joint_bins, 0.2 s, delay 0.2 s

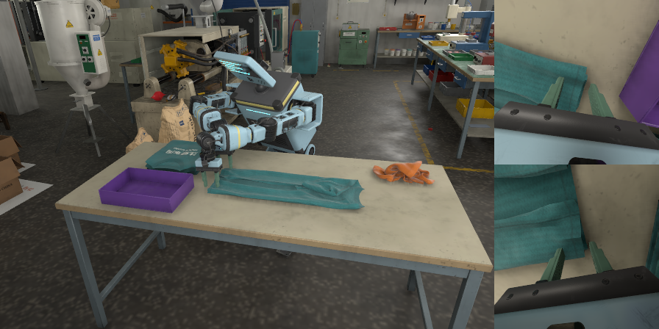R joints 131 1 -99 74 103 -80 46, 532 67 34, -4 9 -100, 42 -90 -9, 47. L joints 122 3 -82 30 78 -94 51, 706 144 33, 2 9 -100, 41 -91 -7, 47. Torso joints 301. Base. Camera 1661 1188 788, -68 -59 -43, -64 77 -3

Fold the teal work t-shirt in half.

126 128 127 127 127 129 129 108 127 127 128 126 128 129 126 108 128 128 128 128
